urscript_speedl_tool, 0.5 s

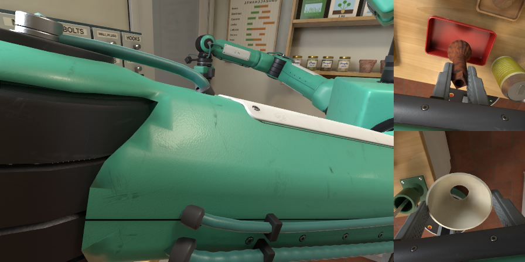R 31 149 944, -1 100 0, 46 1 89, 89. L -213 255 430, 1 100 -1, 40 1 92, 21. Camera 412, 1 33 95, 100 -3 0

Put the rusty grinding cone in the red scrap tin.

speedl(in_tool([0.001, -0.001, 0.000, 0.00, 0.00, 0.00]), a=5) # right
rq_move(72) # right
speedl(in_tool([0.013, 0.002, 0.112, 0.00, 0.00, 0.00]), a=5) # left
rq_move(255) # left
